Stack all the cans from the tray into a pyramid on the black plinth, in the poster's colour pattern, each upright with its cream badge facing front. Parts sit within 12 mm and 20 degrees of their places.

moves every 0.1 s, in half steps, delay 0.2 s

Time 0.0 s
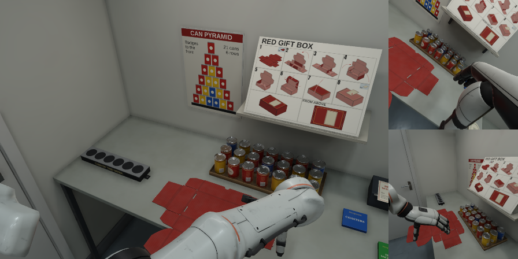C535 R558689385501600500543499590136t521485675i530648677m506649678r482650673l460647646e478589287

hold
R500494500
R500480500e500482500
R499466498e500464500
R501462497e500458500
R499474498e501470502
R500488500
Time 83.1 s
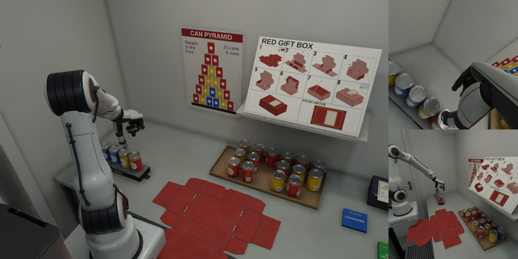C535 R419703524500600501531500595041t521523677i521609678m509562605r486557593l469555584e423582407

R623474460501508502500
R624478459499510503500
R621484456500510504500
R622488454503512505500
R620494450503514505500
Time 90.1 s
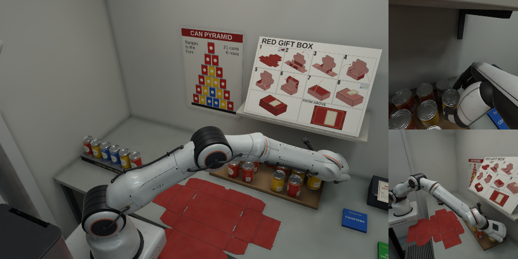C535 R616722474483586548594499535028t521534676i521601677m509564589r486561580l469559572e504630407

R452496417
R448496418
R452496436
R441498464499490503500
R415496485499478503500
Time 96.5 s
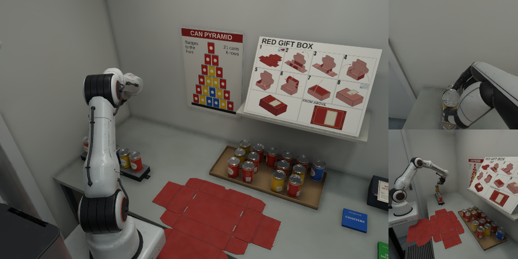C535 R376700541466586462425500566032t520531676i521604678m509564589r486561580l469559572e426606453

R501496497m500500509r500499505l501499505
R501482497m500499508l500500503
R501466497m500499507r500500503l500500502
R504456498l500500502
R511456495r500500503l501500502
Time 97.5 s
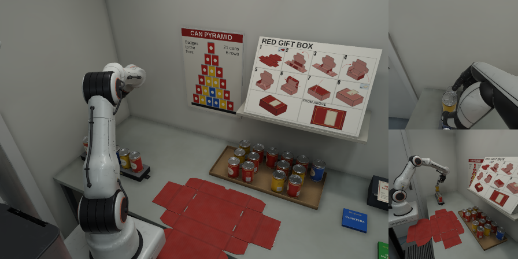C535 R381690540466586463425499566041t522523676i521609678m509562605r486559592l470556582e428602448

R628504453501508502500m500500501r500499501
R627510451501512502500
R629512450500516500500
R630514448502518499500
R627512447504518498500
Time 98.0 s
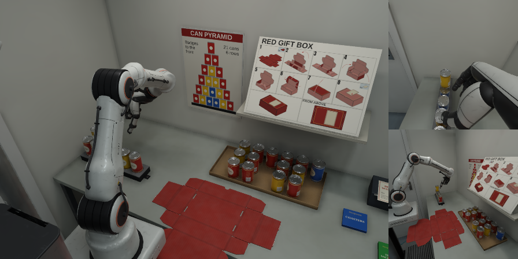C535 R412690530463587467429497570041t521523676i521610678m509562605r486557594l470556584e440596439

R627514445504520498500
R626514443504522498500
R625514441504524498500
R624514439504524498500
R623514438504526498500
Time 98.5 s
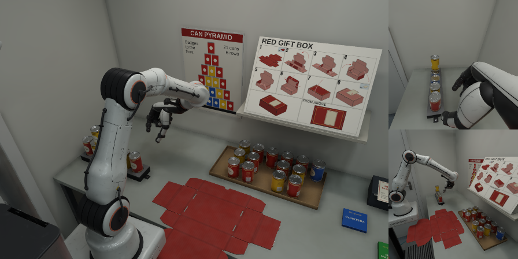C535 R450694515457588479446493584041t521523676i521610678m509562606r486557594l470556584e450593428

R622516436503526496500t500498500i500502500
R620514437505528496500
R620516435505528496500
R620516435505528496500
R619516437505530496500
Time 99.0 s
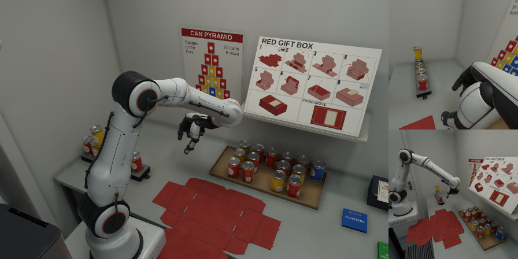C535 R483698500454589496469488594043t521522676i521611678m509562606r486557594l470556584e460592418

R620516437505532496500
R618516440504530494500
R620516441504532494500
R619516444504532494500
R620516446505534491500
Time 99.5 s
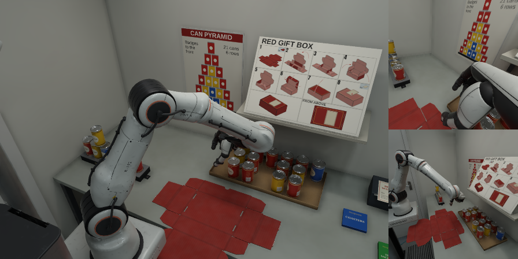C535 R516702484457589513497484599044t521521676i521611678m509562606r486557594l470556584e470595410

R620516450505534491500
R622516454505534491500
R624518457503536492500
R625518461502538490500
R624518468504538489500
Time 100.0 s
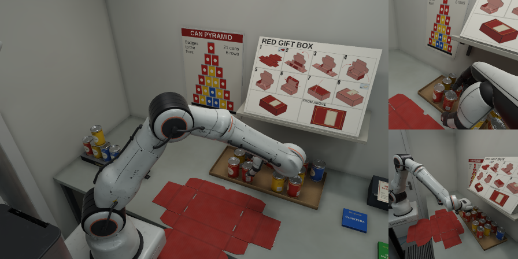C535 R546706472466590528523479595044t521521676i521611678m509562606r486557594l470556584e482602402

R625518474504538489500
R625520483503538488500
R625522494500540487500
R621522507501540488500
R609522526501538488500
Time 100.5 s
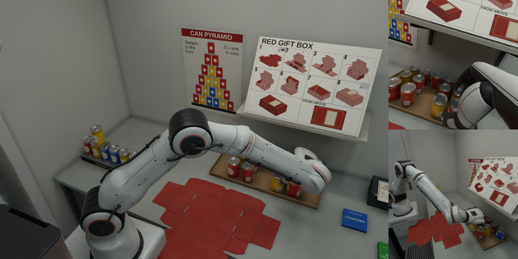C535 R585711463484590541554473580044t521521676i521611678m509562606r486557594l470556584e493612398

R596522545500534487500
R574522569499526489500
R558520585500516491500
R546518584
R539514572
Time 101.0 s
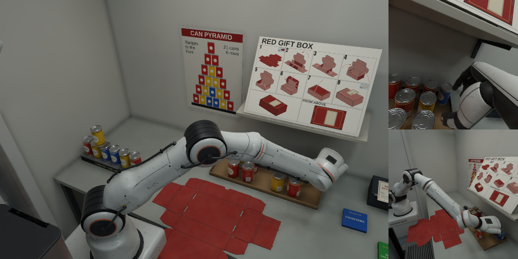C535 R614718472502590543573469561044t521521676i521611678m509562606r486557594l470556584e501625404

R526508550500504496500
R513502532
R505498515
R501498506
hold
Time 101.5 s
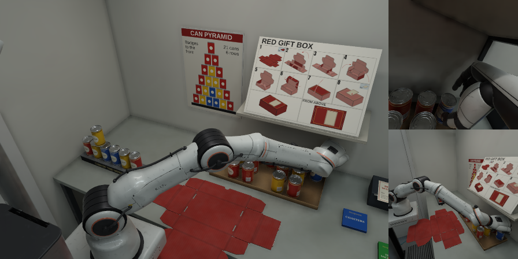C535 R623721488505590543575468558044t521521676i521611678m509562606r486557594l470556584e506637412

hold
hold
hold
hold
R496498502
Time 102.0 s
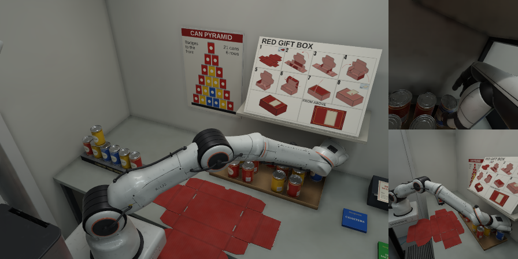C535 R623721489506590543575467558044t521521676i521611678m509562606r486557594l470556584e506637413

hold
R496498500
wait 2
R503504501500496500500
R506510504502494499500
R506514504502494499500
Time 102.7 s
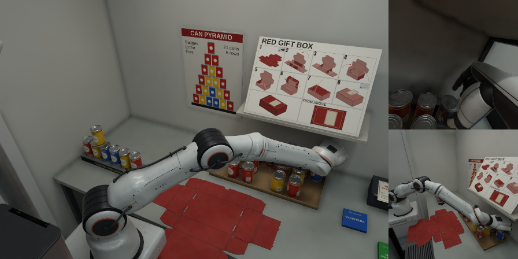C535 R623722489506590543575467558044t521521676i521611678m509562606r486557594l470556584e506637413

R503514501501494497500
R500518500
R500526500t500504500i500498500
R500528500t500510500i500492500
R497530499t500513500i500488500
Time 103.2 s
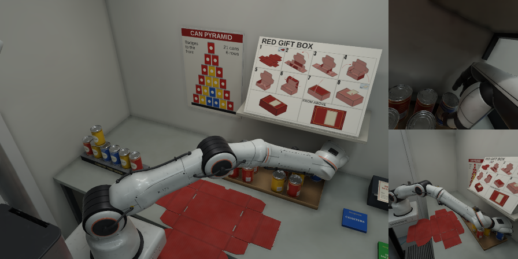C535 R625726490505590543571467562044t521521676i521611678m509562606r486557594l470556584e508645413

R497516499500500500500t500510500i500489500
Rt500506499i501493499m500500498r500500499l500500499
Rt501517496i503482496m500500495r500500496l500500496
Rt502529492i504471492l501500496
Rt502530492i504471492m500500495r500500496l501501496
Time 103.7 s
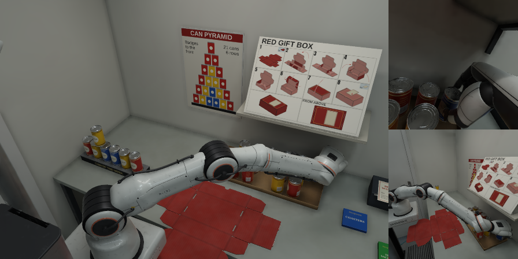C535 R625732490504590544571467562031t522531677i521604678m509562606r486557594l470556584e509649413

Rt502531492i504469492m500500496r500500496l501501496
Rt502531492m500500496r500500496
Rm500500496r500501496l500501497
R497496499m500500496r500501496l500501497
R497484499m500500496r500501496l500501497
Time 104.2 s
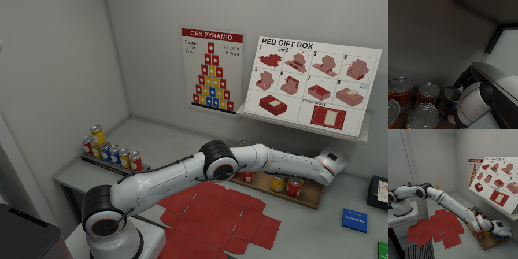C535 R625732490504590543572467562029t522532676i523602678m509562597r486557587l470557578e509648413

R495468494502498499500i503470492m500500496r499501496l500501497
R486448476502496499500
R472442451500494500500t504532491m500501497r499502498l500501498
R461456426500490500500
R448476408501488502500
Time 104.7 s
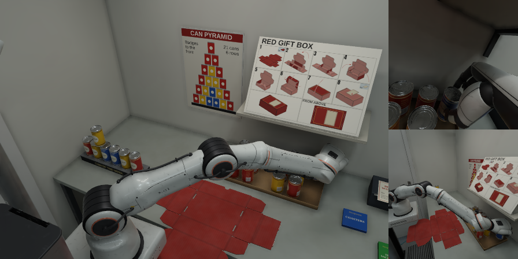C535 R623727488504590544571466562029t520531676i523601678m509562591r486558581l469559573e508643412

R441484393501486502500t505532491m500501499r500502499
R435478387501484502500
R431474391500482504500
R427472406500480504500
R416470435500480504500
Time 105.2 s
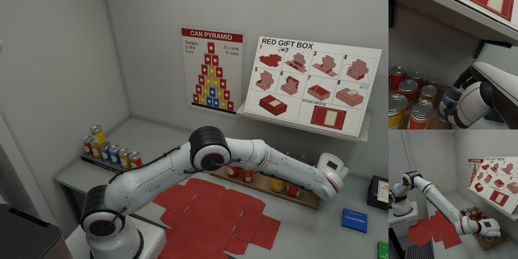C535 R612720466502590544564465568030t521532676i522601678m509564589r486561580l469559572e502625399

R404466466500480504500
R394464506498480505500
R388464535498480505500
R385466556500480504500
R385468565499480503500
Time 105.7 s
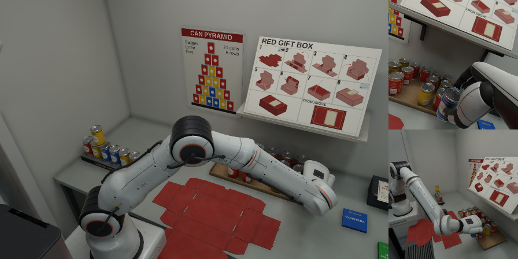C535 R586712449494590544552465578030t522532676i522601678m509564589r486561579l469559572e491610392

R387470569499482503500
R385470570500484504500
R384472568500484504500
R383474566502484504500
R380476565501484502500
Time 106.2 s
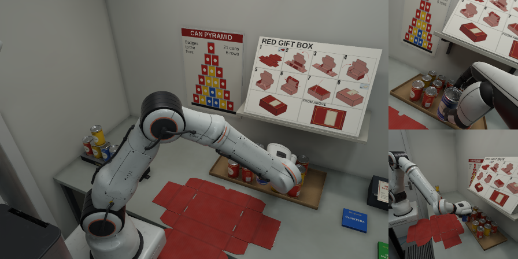C535 R559705464488590541541466585030t522532676i522601678m509564589r486561579l469559572e475596398

R380478563501486502500
R379480562502488504500
R378482560502488504500
R377482558501486502500
R379482557501486502500
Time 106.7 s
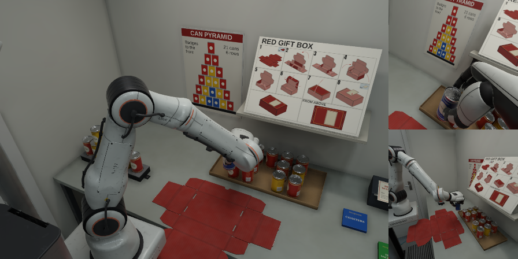C535 R524699484482590539530467590030t522532676i522601678m509564589r486561579l469559572e456587401

R378484555501488502500t505532491i503471492
R379486553501490502500
R375488550503488501500
R374490551503488501500
R373492549502490504500
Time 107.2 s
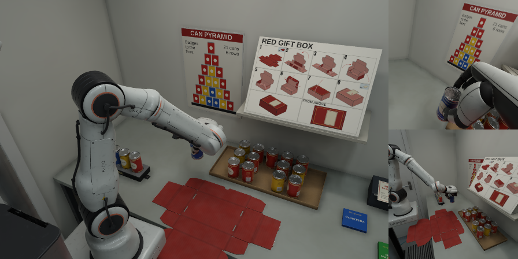C535 R491696499478590536520468592030t523531676i522601677m509564589r486561579l469559572e439582400

R374492546502490504500
R374494546503490501500
R375496544503490501500
R373500540501490502500
R373502540501490502500
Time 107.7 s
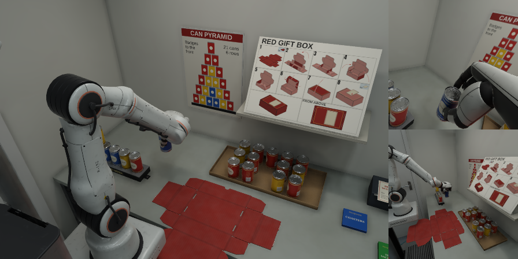C535 R456694513474590534511468594030t523531676i522601677m509564589r486561579l469559572e430581396

R372502538503490501500
R373500536504490503500
R370502535504490503500
R373502536503490501500
R379502530501492502500
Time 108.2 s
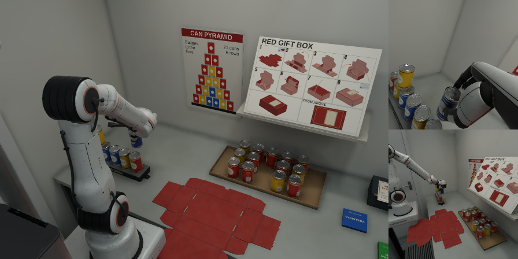C535 R421696524471590531503468595030t523531676i522601677m509564589r486561579l469559572e427581397

R394502524502492504500
R424502516
R454498511
R479498503503498501500
hold
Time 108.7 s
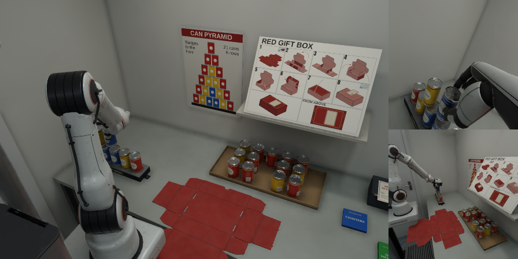C535 R392697531469590529496468595030t523531676i522601677m509564589r486561579l469559572e425582406

hold
Rt502532491
hold
hold
hold
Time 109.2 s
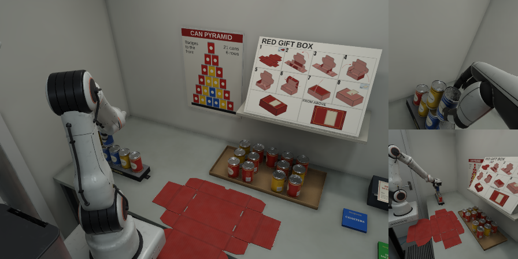C535 R389697532468590530495467594030t523531676i522601677m509564589r486561579l469559572e424582407

R505496497
hold
hold
R501498497
hold
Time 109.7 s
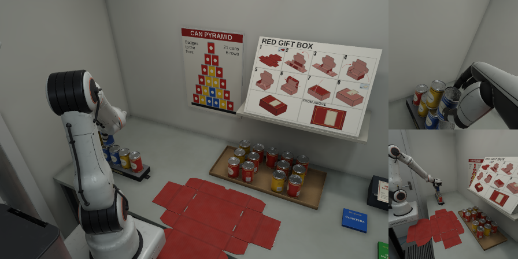C535 R389697532468590530495467594030t522532676i522602677m509564589r486561579l469559572e424582407

R500502500498500501500
R495510504494500501500
R496516506
R499518503497500499500
R501514497
R501508497
R501506497t501517497i501485497
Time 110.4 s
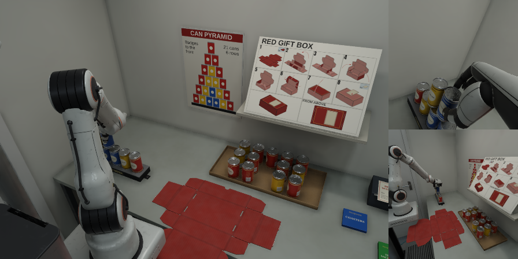C535 R388701533468591527495470595030t522532676i522602677m509564589r486561579l469559572e424583411

Rt500501500i500499500
R503500496t500499500i500501500
Rt500499500i500501500
Rt500498500i500501500
R501500497t500497500i501502500
Rt499490500i500509500m500498506r500497504l501498505
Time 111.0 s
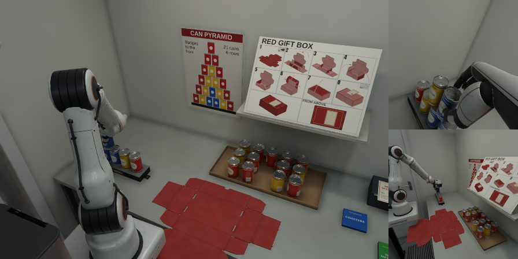C535 R388703533468591527495470595033t523529677i521604678m509564589r486561579l469559572e424584412

Rt499492500i500509500m500497510r500496505l500498505
Ri499505500m500499512r500498508l501497508
Rt500499500m500500509r500499505l500499505
R502492499i500499500m500501506l500500504
R502480499r500500503l501500502
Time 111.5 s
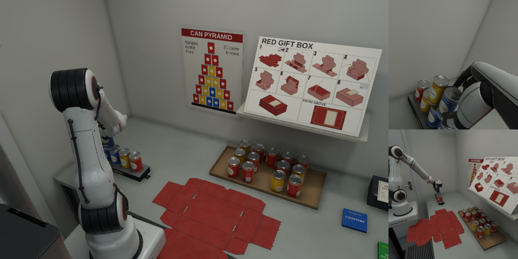C535 R388703533468591527495470595045t522521677i521613678m509561599r486558585l469557578e423584412

R513472498m500500502r500500503l501500502
R529470500r500500503l501500502
R557474500498504501500r500500503l500500502
R589478500497510499500r500500503
R612486498496516497500l501499501
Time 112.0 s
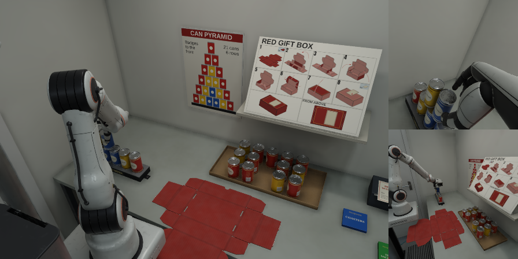C535 R393698533468591527496470595045t522521677i521612678m509562605r486557591l469556583e424583408

R626490496496520495500
R631494491495522494500
R631498487495526494500
R630500481493528494500
R630502476492528493500
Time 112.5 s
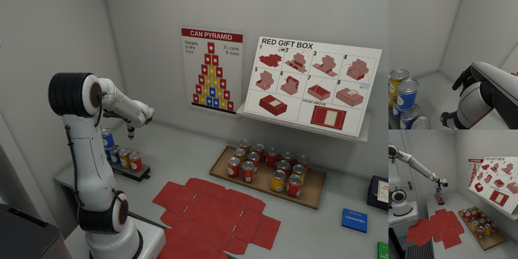C535 R425695532475593528511474596045t522521677i521612678m509562605r486557594l470555584e428582403

R630504472492528493500
R626504467490528494500
R625506461490528494500t500502500i500499500
R624506457492528493500t500509500i500492500m500500498r500500498l500500499
R623508451490530494500t500503500i500498500m499500500r500499500l500500501
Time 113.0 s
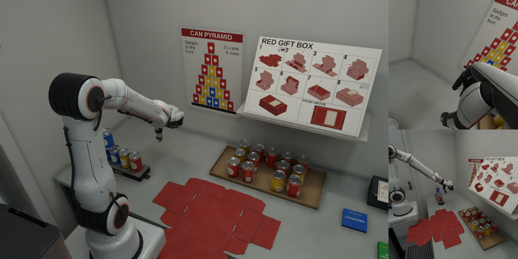C535 R457696526485595527532479592045t522521677i521612678m509562605r486557594l470555584e430582400

R620510445490530494500t500507499i500494499r500500499l500500499
R619512442490528494500t500497500i500502500m500500501r500500501l500500501
R614514437488528494500
R612514434489528496500
R612516432489528496500
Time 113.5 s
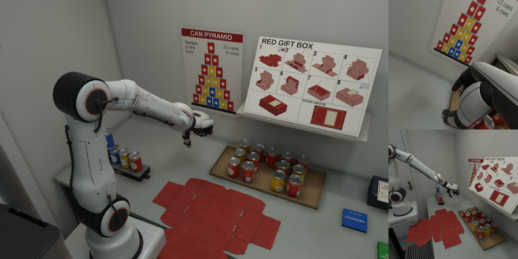C535 R494699510495598521557485581037t522526676i521608678m509562605r486557593l470555584e432582400

R613518429489528496500
R613518431489528496500
R616522432490526498500
R617522434490526498500
R620524435490526498500
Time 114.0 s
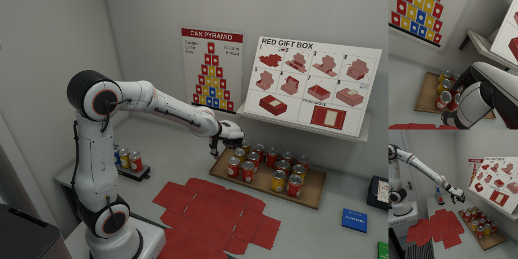C535 R521702493500599514574491567041t522523677i521609678m509562605r486557594l470555585e439583402

R619524439490524498500
R621524443490524498500
R624524448490524498500
R626526454490522498500
R627530460491520500500
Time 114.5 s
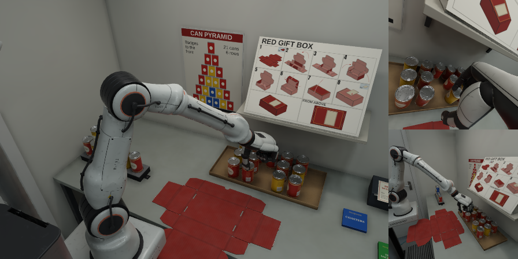C535 R554708477500600507587496549041t522523677i521609678m509562605r486557594l470555585e454587408

R621530470493516499500
R609530482496512495500
R582526497497508495500
R550518507
R522508509
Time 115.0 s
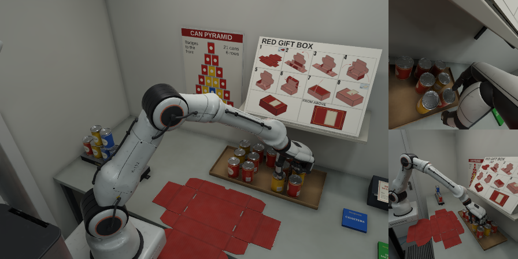C535 R588717468499600500594501533041t522523677i521609678m509562605r486557594l470555585e476600414

R505502506
hold
hold
hold
hold
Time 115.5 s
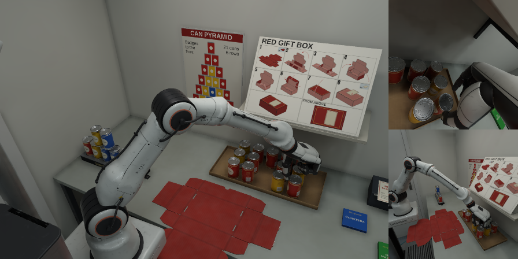C535 R594719469500600500595500532041t522523677i521609678m509562605r486557594l470555585e482605416

hold
R494496501
hold
hold
hold
R496510497
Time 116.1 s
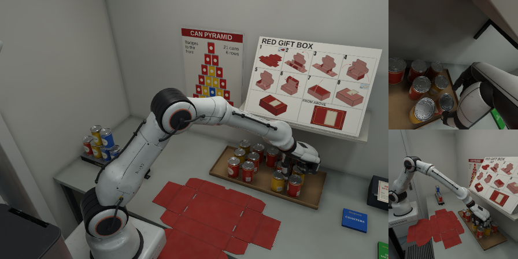C535 R593719470501600500595499532041t522523677i521609678m509562605r486557594l470555585e481605416

R497520495
R498528496
R497528499t500504500i500498500
R496528500t500510500i500492500
R497528499t500506500
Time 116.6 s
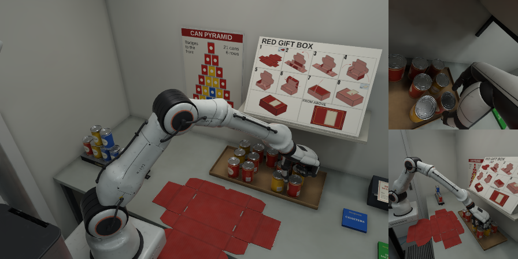C535 R593723469501600500595500532041t522523677i521609678m509562605r486557594l470555585e482606417

R499516498t500508499i500493499m500500499r500500499l501500498
Rt501517497i502483497m500500496r500500496l501500496
Rt502528493i503473493m500500495
R497496499t503530492i504471492m500500495r500500496l501501496
Rt503532491i504469492m500500496r500500496l501501496
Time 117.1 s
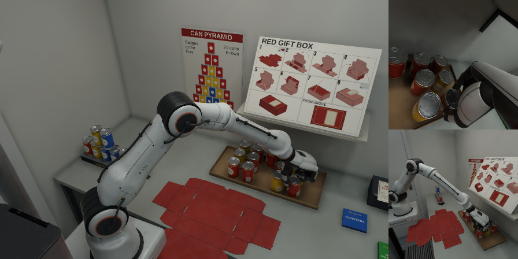C535 R593729469501600500595500532028t522533676i522602678m509562603r486557592l470555583e484609418

Rm500500496r500500496
Rm500500496r500501496l500501497
Rt502531491m500500496r500501496l500501497
R497494499m500500496r499501496l500501497
R497482499m500500496r499501496l500501497
